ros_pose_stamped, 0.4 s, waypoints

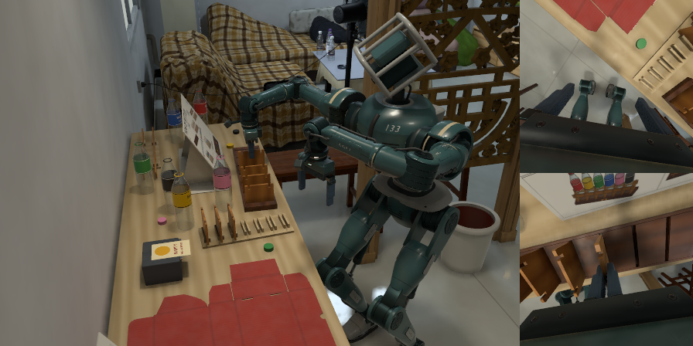R 286 -479 104, 0 0 -100, -49 -87 0, 5. L 413 26 206, 0 0 -100, 0 -100 0, 110. Base. Camera 1281 943 971, -51 -71 -48, -80 61 -4
right_pose: {position: {x: 0.2859, y: -0.4794, z: 0.1041}, orientation: {x: -0.967, y: 0.255, z: 0.001, w: 0.001}}
right_gripper: {position: 0.0053}
left_pose: {position: {x: 0.4132, y: 0.0255, z: 0.2059}, orientation: {x: 1.000, y: 0.001, z: 0.000, w: 0.000}}
left_gripper: {position: 0.1100}
base: {forward: 0.0000, left: 0.0000, turn_left: 0.000}

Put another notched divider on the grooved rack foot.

right_pose: {position: {x: 0.2870, y: -0.4785, z: 0.0950}, orientation: {x: -0.967, y: 0.254, z: -0.001, w: -0.001}}
right_gripper: {position: 0.0003}
left_pose: {position: {x: 0.4134, y: 0.0252, z: 0.2060}, orientation: {x: 1.000, y: 0.001, z: 0.000, w: 0.000}}
base: {forward: -0.0001, left: 0.0000, turn_left: 0.000}
